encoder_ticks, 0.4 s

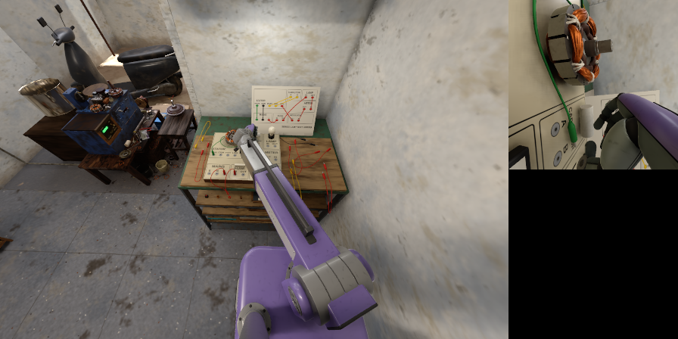R joints -24 81 152 -51 -46 13, 779 191 944, 30 -61 -73, 92 39 5, 6, tips 18 30 104, 18 66 105, 7 36 87, -9 32 78, -18 33 70. Torso joints 697. Base. Head 2 55. Camera 29 175 1666, 58 2 -82, 4 -100 0
1771,2968,152,1466,1530,2193,6,18,30,104,18,66,105,7,36,87,-9,32,78,-18,33,70,697,0,0,2048,2073,2669

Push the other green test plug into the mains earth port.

1779,2951,153,1471,1571,2175,6,18,30,104,18,66,105,6,36,87,-9,31,77,-18,32,71,697,0,0,2048,2073,2669
